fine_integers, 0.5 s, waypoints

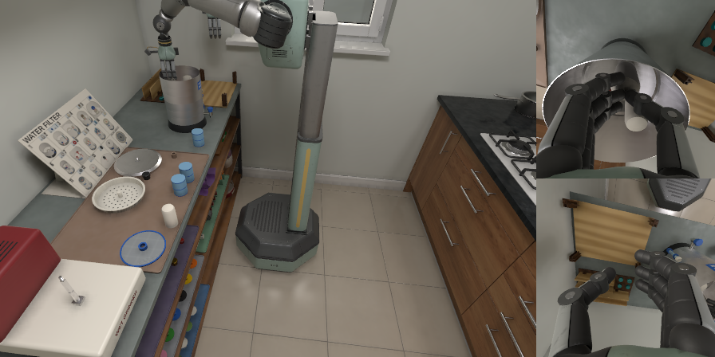R 437 -404 1222, 0 -1 -100, -28 96 -1, 25, tips 0 -23 145, 23 21 147, 0 21 146, -23 20 146. L 593 -89 1105, 1 1 -100, 27 -96 -1, 0, tips 0 8 142, 23 -10 146, 0 -7 144, -23 -10 146. Base. Camera -24 1314 1723, 6 -75 -66, -99 -11 3
43711,-40362,122152,-4421,31065,-142,2533,0,-2252,14488,2303,2084,14671,0,2051,14646,-2303,2045,14629,59289,-8948,110543,-31034,-4305,-184,0,0,761,14196,2303,-996,14602,0,-713,14433,-2303,-1006,14576,0,0,0

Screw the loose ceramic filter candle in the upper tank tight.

43801,-40389,122099,-4421,31078,-142,2527,0,-2227,14499,2303,2059,14658,0,2058,14632,-2303,2077,14639,59274,-8965,109945,-28812,12174,39,45,0,873,14298,2303,-1003,14605,0,-969,14575,-2303,-968,14587,-2,6,-1
